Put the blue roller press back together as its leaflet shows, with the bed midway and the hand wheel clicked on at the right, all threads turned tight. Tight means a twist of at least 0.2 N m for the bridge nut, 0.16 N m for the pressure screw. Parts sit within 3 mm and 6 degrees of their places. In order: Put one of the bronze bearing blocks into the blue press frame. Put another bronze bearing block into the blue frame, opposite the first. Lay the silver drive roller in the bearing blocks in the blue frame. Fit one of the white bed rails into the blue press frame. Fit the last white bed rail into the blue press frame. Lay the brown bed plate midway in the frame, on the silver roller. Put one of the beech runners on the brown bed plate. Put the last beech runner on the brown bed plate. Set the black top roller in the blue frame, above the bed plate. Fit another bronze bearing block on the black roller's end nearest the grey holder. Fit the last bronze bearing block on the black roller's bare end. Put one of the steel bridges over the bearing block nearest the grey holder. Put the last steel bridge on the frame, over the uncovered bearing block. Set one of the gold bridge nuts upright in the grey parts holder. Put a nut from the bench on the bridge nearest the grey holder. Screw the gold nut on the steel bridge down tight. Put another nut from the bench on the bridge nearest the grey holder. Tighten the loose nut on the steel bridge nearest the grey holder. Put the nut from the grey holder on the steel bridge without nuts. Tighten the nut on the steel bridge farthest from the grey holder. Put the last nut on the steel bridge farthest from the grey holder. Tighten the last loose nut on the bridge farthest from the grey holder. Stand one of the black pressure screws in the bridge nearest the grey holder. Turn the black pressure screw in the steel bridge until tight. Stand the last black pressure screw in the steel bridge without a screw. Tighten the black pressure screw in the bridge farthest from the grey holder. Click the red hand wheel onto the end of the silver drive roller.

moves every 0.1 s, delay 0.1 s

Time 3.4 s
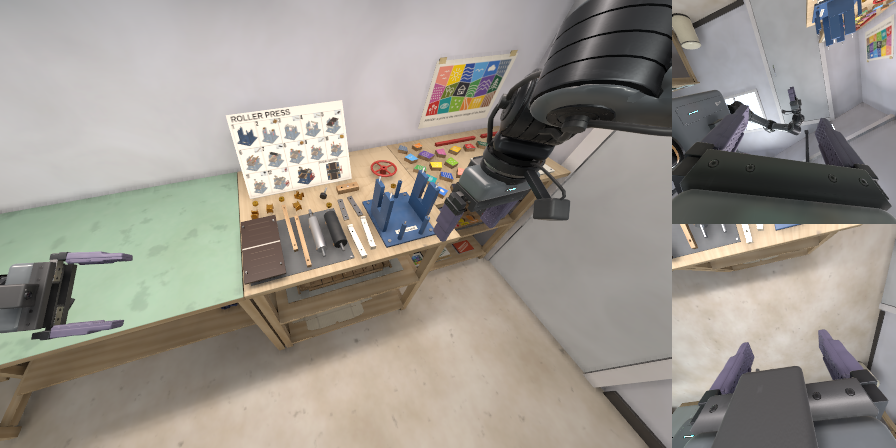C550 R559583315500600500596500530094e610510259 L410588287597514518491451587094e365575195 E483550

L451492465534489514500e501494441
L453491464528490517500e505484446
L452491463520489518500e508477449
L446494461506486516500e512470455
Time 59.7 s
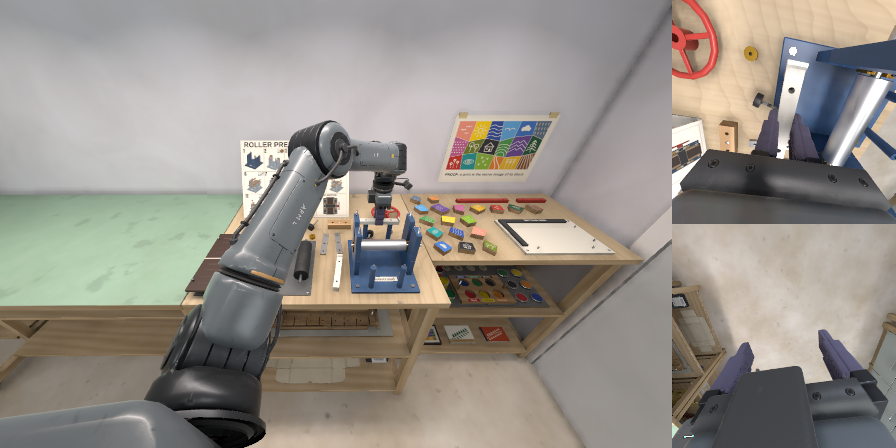C536 R574589152500600500512500401094e510515113 L538625418500600500500500400019e493537353 E583536

hold
hold
L500503501
L500505501501500500513
L500504501
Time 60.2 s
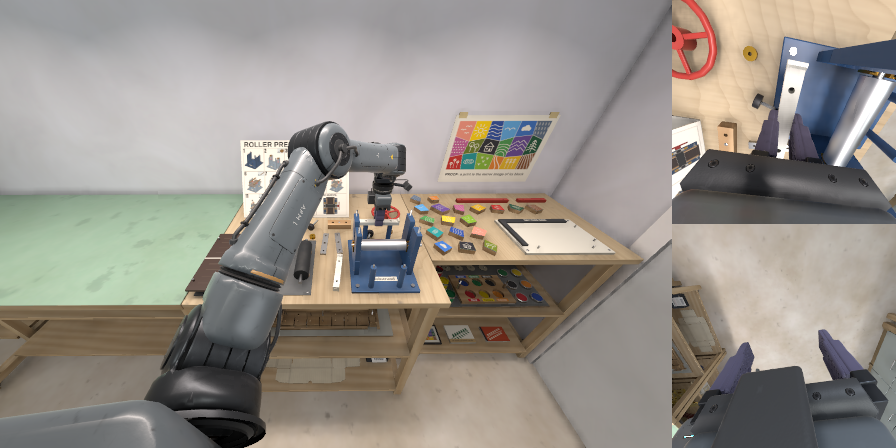C536 R574589152500600500512500401094e510515113 L538626418500600500500500400019e493537353 E583536

hold
hold
hold
hold
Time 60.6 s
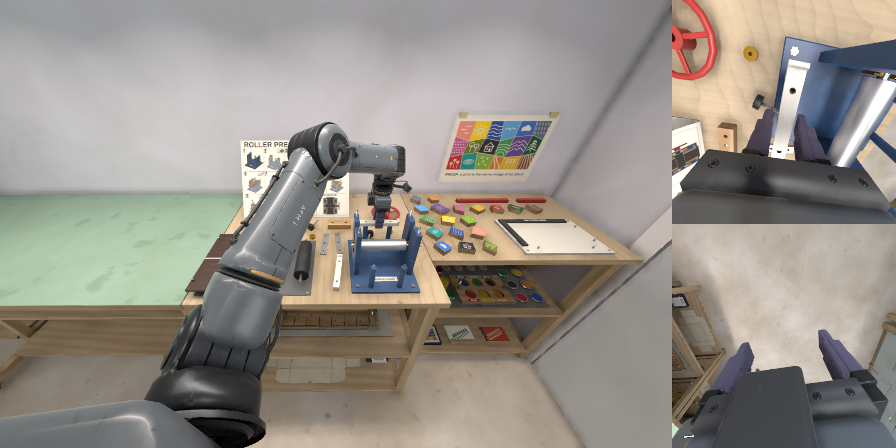C536 R574589152500600500512500401094e510515113 L538627419500600500500500400032e492538353 E583536

hold
hold
L500489499
L499477499
L498467497500498500500
